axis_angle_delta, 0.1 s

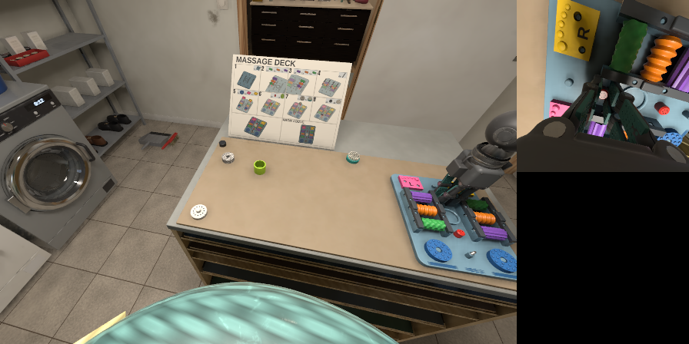R 654 -350 43, 0 0 -100, -99 -17 0, 14. Camera 126 26 540, 65 23 -73, 34 -94 0

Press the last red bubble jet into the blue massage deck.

position: 0.0 -0.1 0.1; rotation: -0.93 -0.36 0.01 0.4; gripper: 2.4
